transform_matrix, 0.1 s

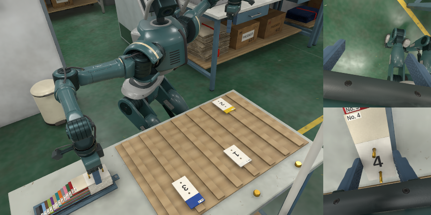R 130 -681 874, -1 -1 -100, -87 50 0, 56. L 273 359 1014, 1 1 -100, 1 -100 -1, 110. Base. Camera 609 -1002 1570, -40 66 -63, 88 48 -6
right matrix: -0.499 -0.866 -0.013 0.130 -0.866 0.499 -0.014 -0.681 0.019 0.004 -1.000 0.874; gripper: 0.056
left matrix: 1.000 0.008 0.005 0.273 0.008 -1.000 0.007 0.359 0.005 -0.007 -1.000 1.014; gripper: 0.110
base: 0.000 0.000 0.000

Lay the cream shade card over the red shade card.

right matrix: -0.499 -0.867 -0.013 0.130 -0.866 0.499 -0.014 -0.681 0.019 0.004 -1.000 0.874; gripper: 0.067
